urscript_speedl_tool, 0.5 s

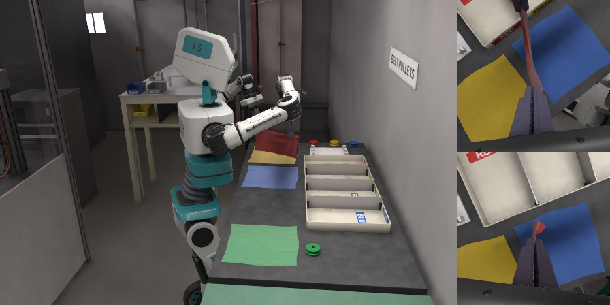R 265 651 1901, 9 99 -6, -62 1 -78, 3. L 130 649 2008, 27 94 -21, -62 0 -78, 3. Base. Camera 844, -2 36 93, 100 5 0

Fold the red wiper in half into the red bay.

speedl(in_tool([0.133, -0.128, 0.018, 0.46, 0.08, -0.26]), a=5) # right
rq_move(244) # right
speedl(in_tool([0.131, -0.077, 0.050, 0.24, 0.02, -0.26]), a=5) # left
rq_move(255) # left
set_base([0.000, 0.000, 0.000])
